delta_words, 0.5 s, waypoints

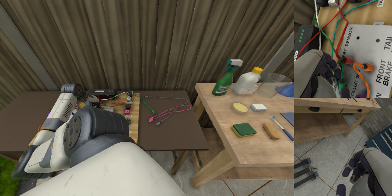R 538 355 -304, 0 100 0, 85 0 52, 6, tips 18 32 106, 18 62 108, 7 44 74, -10 40 66, -22 39 59. L -363 584 495, -28 95 -12, -57 -26 -78, 10, tips 18 -29 107, 18 -64 108, 6 -43 74, -10 -40 66, -22 -39 59. Base. Head 58 43. Camera 1447, 0 69 73, 100 0 0

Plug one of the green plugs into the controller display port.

R right 0 open 1t500500500i500500500m500500500r500500500l500500500 L left 3 down 3 away 1 tipaway 1 ccw 3 tipleft 2t500500500i499499499m500500500r501500500l500500500 E499500
